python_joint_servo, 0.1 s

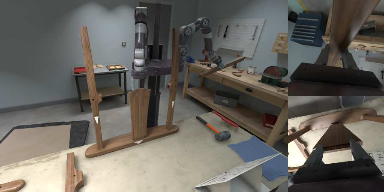R joints 25 2 39 110 1 28 -26, 337 -314 1199, 2 0 -100, -1 100 0, 80. L joints 80 9 43 107 0 -31 0, 142 654 1225, 13 76 -63, -99 17 -1, 40. Torso joints 961. Base. Camera 1203 -660 1588, -82 36 -43, 39 92 3
right.servo_j([0.436, 0.029, 0.684, 1.912, 0.017, 0.492, -0.461])
right.gripper.move(0.080)
left.servo_j([1.397, 0.165, 0.752, 1.873, 0.002, -0.535, 0.007])
left.gripper.move(0.040)
torso.move(0.961)
base.move(0.000, 0.000, 0.000)

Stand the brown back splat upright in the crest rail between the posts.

right.servo_j([0.440, 0.020, 0.683, 1.919, 0.014, 0.491, -0.466])
right.gripper.move(0.070)
left.servo_j([1.398, 0.162, 0.752, 1.876, 0.000, -0.539, 0.008])
left.gripper.move(0.030)
